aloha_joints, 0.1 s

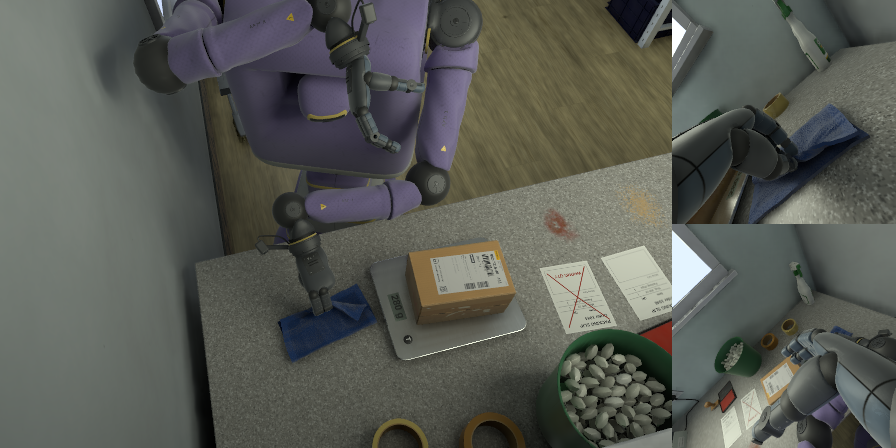R joints 113 -1 -70 104 65 -81 164, 379 185 395, 9 90 -42, 84 -29 -46, 83, tips 17 -11 104, 26 92 107, 7 92 107. L joints 58 3 -68 82 -8 -107 88, 573 64 36, 27 20 -94, -77 -55 -33, 0, tips 17 -32 106, 26 -46 107, 7 -46 107. Torso joints 375. Camera 951 200 1001, -51 -12 -85, -18 98 -4
[1.004, 0.056, -1.186, 1.431, -0.144, -1.866, 1.538, 0.00, 0.017, -0.032, 0.106, 0.026, -0.046, 0.107, 0.007, -0.046, 0.107, 1.971, -0.023, -1.225, 1.810, 1.139, -1.416, 2.858, 1.00, 0.017, -0.011, 0.104, 0.026, 0.092, 0.107, 0.007, 0.092, 0.107, 0.375]

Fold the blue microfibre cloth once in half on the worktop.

[1.003, 0.057, -1.189, 1.430, -0.150, -1.862, 1.543, 0.00, 0.019, -0.055, 0.097, 0.026, -0.031, 0.099, 0.007, -0.037, 0.103, 1.971, -0.024, -1.225, 1.810, 1.139, -1.416, 2.858, 1.00, 0.017, -0.011, 0.104, 0.026, 0.092, 0.107, 0.007, 0.092, 0.107, 0.375]
